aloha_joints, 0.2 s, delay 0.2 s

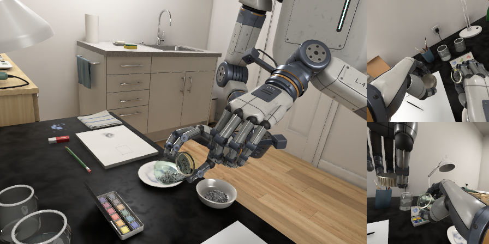R joints -1 14 -64 80 89 80 -37, 394 -61 133, 87 6 -49, 44 -53 73, 49, tips 16 14 124, 20 76 125, 3 80 126, -12 79 121, -28 72 109. L joints 5 20 -50 127 -22 -81 61, 377 27 200, 24 -13 -96, -97 -9 -23, 41, tips 16 -17 125, 21 -72 125, 5 -74 126, -13 -66 121, -28 -69 109. Torso joints 681. Camera 703 270 401, -63 -69 -36, -76 64 11
[0.088, 0.355, -0.878, 2.223, -0.381, -1.419, 1.060, 0.43, 0.016, -0.017, 0.125, 0.021, -0.072, 0.125, 0.005, -0.074, 0.126, -0.013, -0.066, 0.121, -0.028, -0.069, 0.109, -0.014, 0.250, -1.114, 1.400, 1.547, 1.396, -0.647, 0.51, 0.016, 0.014, 0.124, 0.020, 0.076, 0.125, 0.003, 0.080, 0.126, -0.012, 0.079, 0.121, -0.028, 0.072, 0.109, 0.681]

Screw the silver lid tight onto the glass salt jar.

[0.151, 0.138, -0.893, 2.056, -0.468, -1.502, 1.116, 0.27, 0.017, -0.056, 0.112, 0.020, -0.051, 0.119, 0.005, -0.060, 0.121, -0.012, -0.062, 0.120, -0.028, -0.068, 0.109, 0.025, 0.189, -1.069, 1.318, 1.572, 1.384, -0.363, 0.36, 0.019, 0.056, 0.111, 0.020, 0.053, 0.120, 0.004, 0.065, 0.123, -0.012, 0.075, 0.121, -0.028, 0.072, 0.109, 0.681]
